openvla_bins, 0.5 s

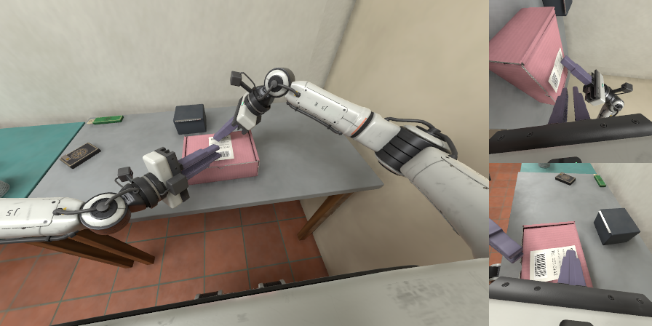R -88 -89 551, -67 40 63, 14 -76 63, 0. L -84 -30 454, 60 -47 65, -5 -83 -55, 13. Base. Camera 465, 0 -64 -77

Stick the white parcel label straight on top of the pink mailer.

131 135 108 128 128 128 0 108 66 95 125 122 123 127 128 128 128
